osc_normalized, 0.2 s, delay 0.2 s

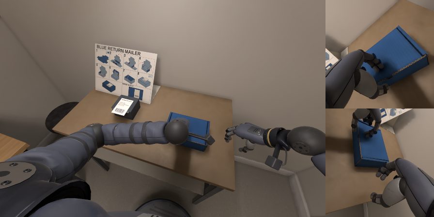R 443 -187 117, 6 0 -100, 57 82 3, 41, tips 15 19 124, 24 75 125, 6 75 125, -10 40 66, -22 39 60. L 438 29 80, 1 0 -100, -100 0 -1, 39, tips 14 -20 124, 23 -75 125, 7 -72 125, -10 -41 66, -21 -39 60. Base. Head 17 49. Camera 124 23 613, 63 20 -75, 30 -96 0

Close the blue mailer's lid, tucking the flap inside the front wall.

[0.000, 0.000, 0.000, 0.000, 0.000, 0.000, 0.15, 0.000, 0.000, 0.000, 0.000, 0.000, 0.000, 0.000, 0.000, 0.000, 0.000, 0.000, 0.000, 0.000, 0.000, 0.000, -0.002, 0.003, 0.146, -0.003, -0.069, 0.001, 0.18, 0.000, 0.000, 0.000, 0.006, 0.007, 0.006, 0.000, 0.000, 0.000, 0.000, 0.000, 0.000, 0.000, 0.000, 0.000, 0.000, 0.000, 0.000, 0.000, 0.000]
